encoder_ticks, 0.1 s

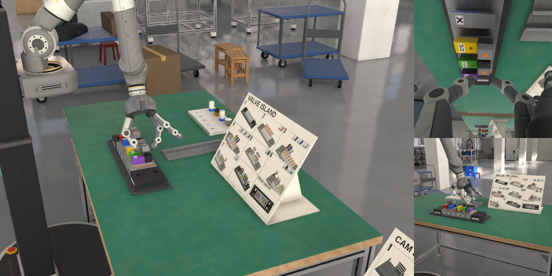R joints 16 37 -32 134 -5 1 -30, 306 -374 113, -5 -38 -92, 99 -12 0, 37, tips 0 -32 176, 30 125 157, 0 29 178, -30 122 159. Torso joints 865. Base. Camera -183 -1741 809, 43 80 -42, 88 -47 0
2233,2464,1683,3572,1996,2060,1708,37,0,-32,176,30,125,157,0,29,178,-30,122,159,865,0,0,2048

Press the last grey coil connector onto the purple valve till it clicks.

2092,2531,1590,3602,2062,1981,1773,38,0,-32,176,30,125,157,0,29,179,-30,125,156,865,0,0,2048
